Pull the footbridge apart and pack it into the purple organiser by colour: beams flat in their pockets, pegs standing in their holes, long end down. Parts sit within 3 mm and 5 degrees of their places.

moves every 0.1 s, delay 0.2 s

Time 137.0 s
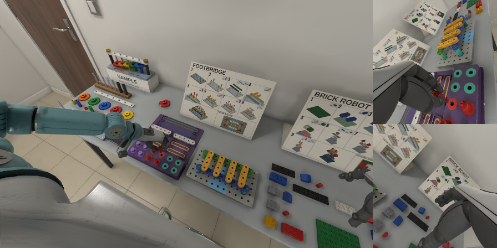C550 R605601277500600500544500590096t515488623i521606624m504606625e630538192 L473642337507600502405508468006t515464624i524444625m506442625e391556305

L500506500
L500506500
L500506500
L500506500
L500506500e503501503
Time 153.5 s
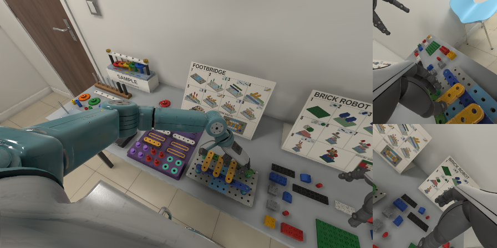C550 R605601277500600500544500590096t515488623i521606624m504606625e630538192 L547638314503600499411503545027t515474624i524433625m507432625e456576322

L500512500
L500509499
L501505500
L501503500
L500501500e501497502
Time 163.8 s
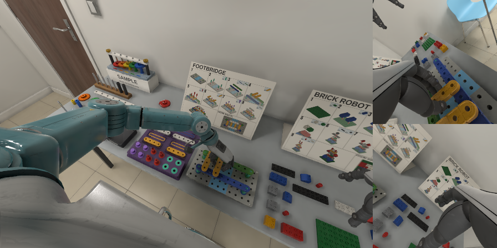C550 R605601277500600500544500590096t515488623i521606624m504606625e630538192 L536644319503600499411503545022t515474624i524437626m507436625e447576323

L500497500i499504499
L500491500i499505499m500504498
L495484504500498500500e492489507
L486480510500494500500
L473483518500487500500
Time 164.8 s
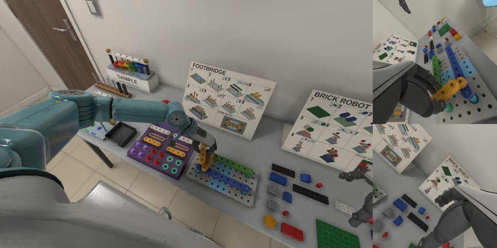C550 R605601277500600500544500590096t515488623i521606624m504606625e631538192 L514637334503600500400503505020t515471624i524436625m507436625e422568322

L453507531500465500500
L454507531500466500500
L453508531500465500500
L452508532500465500500
L451509533500466500500
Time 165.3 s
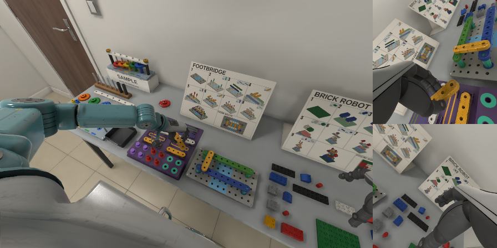C550 R605601277500600500544500590096t515488623i521606624m504606625e630538192 L486641352503600502420503440020t515471624i524436625m507436625e405567312

L449513534500469500500e489499490
L454519530500474500500
L465525523501482500500
L480527514501489501500
L492525506
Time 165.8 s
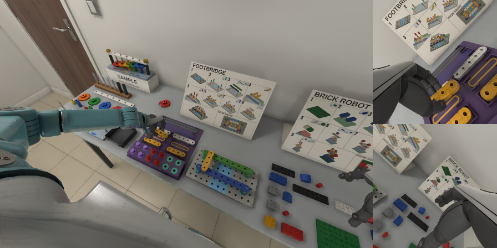C550 R605601277500600500544500590096t515488623i521606624m504606625e630538192 L465649366502600503453503412020t515471624i524436625m507436625e400568307

L499518501500499500500
L500509499
hold
hold
L501501500500501500500
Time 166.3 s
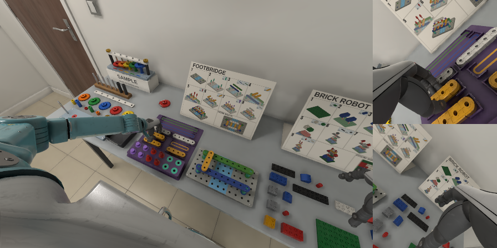C550 R605601277500600500544500590096t515488623i521606624m504606625e630538192 L463657368501600503457503410020t515471624i524436625m507436625e402573306

L501502500
L501503500
L500503500
L500503500
L500502500
hold
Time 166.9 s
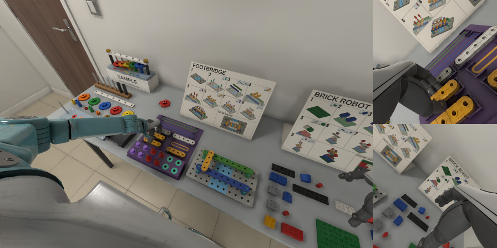C550 R605601277500600500544500590096t515488623i521606624m504606625e630538192 L463659368501600503456503410020t515471624i524436625m507436625e403574306

hold
Lt500493499i500504499m500503499
Lt500498500i500501500m500501500
L500501500t500501500i500499500m500499500
Li500498500m500498500
Lt500501500
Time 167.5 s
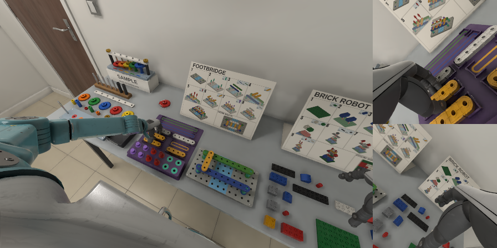C550 R605601277500600500544500590096t515488623i521606624m504606625e630538192 L463659368501600503456503410022t515472624i524435626m507436625e403574306

hold
hold
Lt500500499m500498500
hold
hold
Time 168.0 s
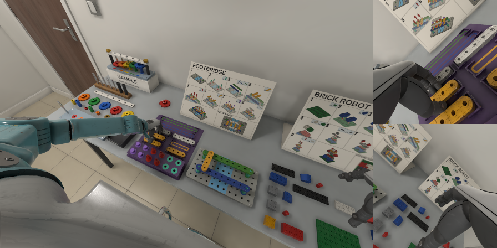C550 R605601277500600500544500590096t515488623i521606624m504606625e630538192 L463659368501600503456503410024t515474624i524434625m507435624e403574306

L500498500m500498501
L500491500
L501483500500501500500t500499501i500498500
L505475497500504500500t500500501
L511471492500508500500
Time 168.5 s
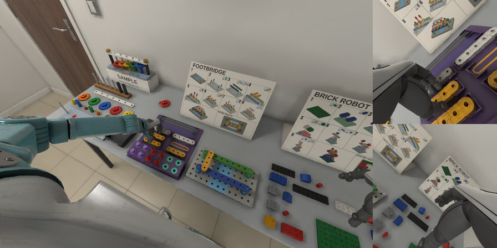C550 R605601277500600500544500590096t515488623i521606624m504606625e630538192 L463655368501600503456503410025t515473623i524434625m507433625e401572306

L524472483500516500500
L536475476500524500500
L541480472500529500500t501501500m500499500
L541485471499531500500
L540488472499533500500e514492517
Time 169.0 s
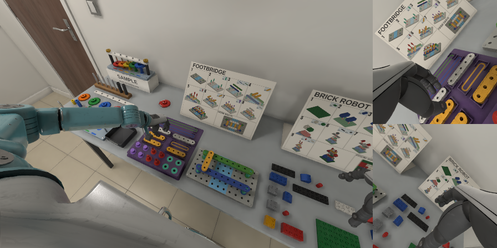C550 R605601277500600500544500590096t515488623i521606624m504606625e630538192 L477642358502600503429503429026t515474624i524432625m507433625e400565309

L538489474500533500500e518492519
L538490475500533500500
L538490474500533500500
L538490474499533500500
L539490473499533500500
